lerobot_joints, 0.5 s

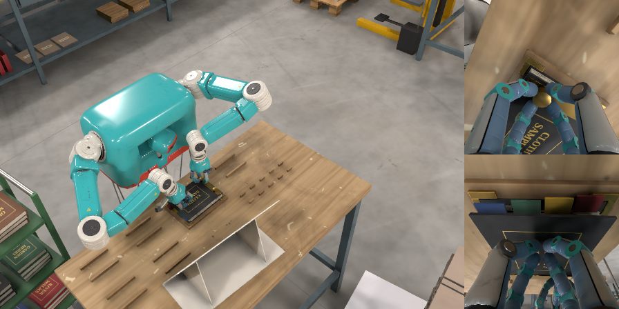R joints 65 46 -64 132 75 -73 -40, 311 -59 57, 1 41 -91, -72 64 28, 9, tips 0 -11 123, 12 0 123, 0 11 123, -12 0 123. L joints 101 35 -93 129 -89 69 -169, 271 68 58, -1 1 -100, 19 98 1, 19, tips 0 16 123, 16 0 122, 0 -16 122, -17 0 123. Torso joints 431. Base. Camera 1316 -731 1494, -52 48 -71, 71 70 -4
{"right_j1.pos": 64.9, "right_j2.pos": 46.3, "right_j3.pos": -64.4, "right_j4.pos": 131.9, "right_j5.pos": 74.8, "right_j6.pos": -72.7, "right_j7.pos": -39.9, "right_grip.pos": 7, "right_thumb_x.pos": 0.0, "right_thumb_y.pos": -11.4, "right_thumb_z.pos": 122.9, "right_index_x.pos": 11.7, "right_index_y.pos": 0.0, "right_index_z.pos": 123.1, "right_middle_x.pos": 0.0, "right_middle_y.pos": 11.4, "right_middle_z.pos": 123.1, "right_ring_x.pos": -11.7, "right_ring_y.pos": 0.0, "right_ring_z.pos": 123.2, "left_j1.pos": 100.9, "left_j2.pos": 35.2, "left_j3.pos": -92.7, "left_j4.pos": 129.3, "left_j5.pos": -89.0, "left_j6.pos": 68.9, "left_j7.pos": -168.7, "left_grip.pos": 15, "left_thumb_x.pos": 0.0, "left_thumb_y.pos": 15.8, "left_thumb_z.pos": 123.1, "left_index_x.pos": 15.6, "left_index_y.pos": 0.0, "left_index_z.pos": 122.0, "left_middle_x.pos": 0.0, "left_middle_y.pos": -16.2, "left_middle_z.pos": 122.5, "left_ring_x.pos": -16.7, "left_ring_y.pos": 0.0, "left_ring_z.pos": 122.6, "t1.pos": 430.8, "forward.pos": 0.0, "left.pos": 0.0, "turn_left.pos": 0.0}

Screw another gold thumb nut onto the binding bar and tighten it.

{"right_j1.pos": 64.4, "right_j2.pos": 46.2, "right_j3.pos": -64.8, "right_j4.pos": 131.6, "right_j5.pos": 74.3, "right_j6.pos": -72.5, "right_j7.pos": -40.1, "right_grip.pos": 12, "right_thumb_x.pos": 0.0, "right_thumb_y.pos": -17.4, "right_thumb_z.pos": 125.6, "right_index_x.pos": 16.1, "right_index_y.pos": 0.0, "right_index_z.pos": 125.3, "right_middle_x.pos": 0.0, "right_middle_y.pos": 11.4, "right_middle_z.pos": 123.7, "right_ring_x.pos": -11.4, "right_ring_y.pos": 0.0, "right_ring_z.pos": 123.4, "left_j1.pos": 101.0, "left_j2.pos": 35.4, "left_j3.pos": -92.5, "left_j4.pos": 129.2, "left_j5.pos": -88.7, "left_j6.pos": 69.0, "left_j7.pos": -168.7, "left_grip.pos": 23, "left_thumb_x.pos": 0.0, "left_thumb_y.pos": 21.6, "left_thumb_z.pos": 123.2, "left_index_x.pos": 21.4, "left_index_y.pos": 0.0, "left_index_z.pos": 123.3, "left_middle_x.pos": 0.0, "left_middle_y.pos": -21.0, "left_middle_z.pos": 122.6, "left_ring_x.pos": -21.9, "left_ring_y.pos": 0.0, "left_ring_z.pos": 123.5, "t1.pos": 430.5, "forward.pos": 0.0, "left.pos": 0.0, "turn_left.pos": 0.0}
